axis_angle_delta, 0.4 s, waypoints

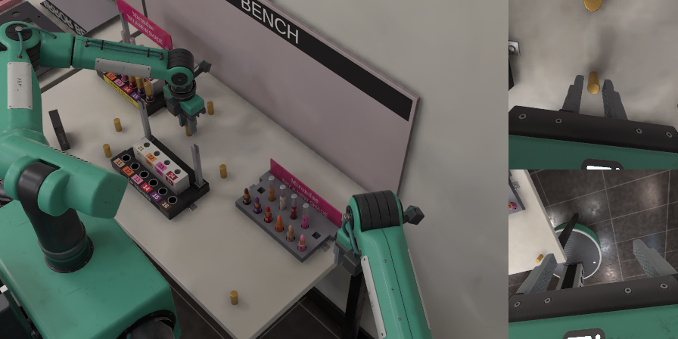R 460 -294 282, 0 0 -100, 0 -100 0, 110. L 548 419 35, 0 0 -100, 7 -100 0, 28. Camera -82 -697 1434, 38 50 -78, 78 -63 -3

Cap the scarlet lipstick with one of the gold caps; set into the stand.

right position: 0.0 0.0 0.0; rotation: 0.33 -0.94 0.03 0.1
left position: 0.0 0.0 -0.7; rotation: -0.18 -0.92 -0.35 0.2
